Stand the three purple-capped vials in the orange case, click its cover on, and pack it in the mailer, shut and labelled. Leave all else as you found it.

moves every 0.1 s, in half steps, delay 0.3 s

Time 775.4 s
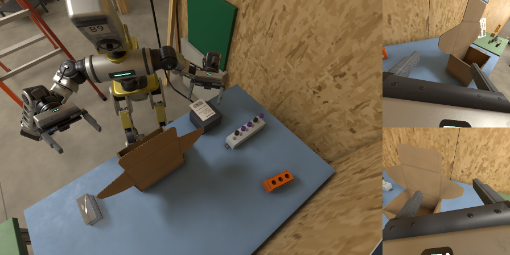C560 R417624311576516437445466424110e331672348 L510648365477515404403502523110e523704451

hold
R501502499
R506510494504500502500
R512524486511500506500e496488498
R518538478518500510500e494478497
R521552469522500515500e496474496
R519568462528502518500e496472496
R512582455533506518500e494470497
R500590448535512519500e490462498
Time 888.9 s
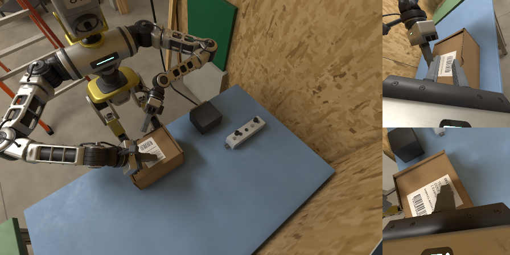C560 R463670315567570525535499406000e355632311 L451660340468537412466582546041e517644439

R475494535 L545454548500500500512
R477508531 L533466535
R484518521 L522480520
R493524510 L510492510
R499522501e499502499
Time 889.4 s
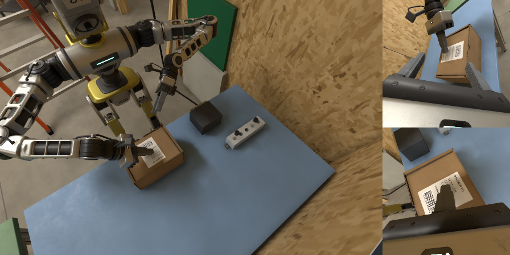C560 R459668321566571525535500406000e352630312 L464647354469536412466582546090e519630462

hold
R500504500 L500502497
R499490501
R491480511
R481482526
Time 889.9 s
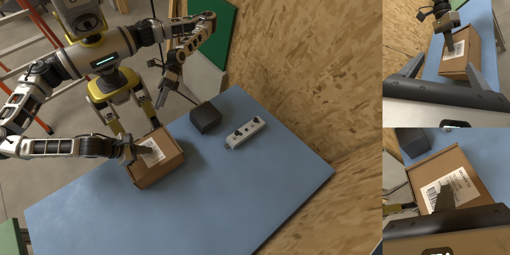C560 R458670323567570525535499406000e349630312 L466645356469536412466582546090e518628467

R475496535
R478510532
R485518522
R493524510
R499522501
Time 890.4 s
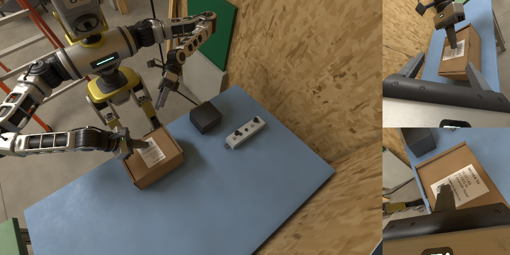C560 R454668328566571524535500406000e346629312 L466645356469536412466582546090e518628467

hold
hold
hold
hold
hold
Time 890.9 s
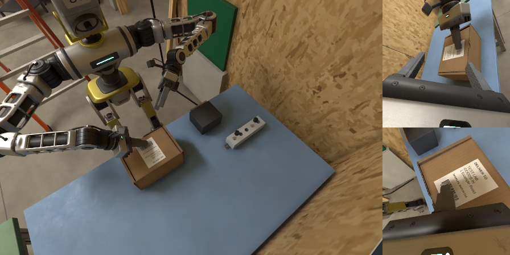C560 R452671330567570524535499406000e344630312 L466645356469536412466582546090e518628467

hold
L503502497
hold
hold
L501500499
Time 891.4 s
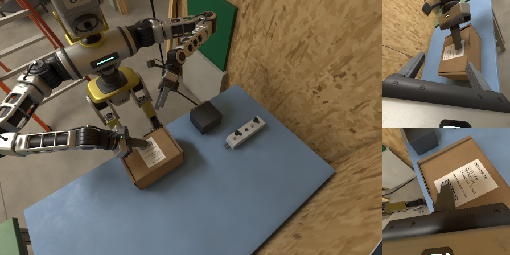C560 R452671330567570525535499406000e344630312 L466645356469536412466582546090e518628467

hold
R499508499
R496486498
R489456494500500503535
R469426482
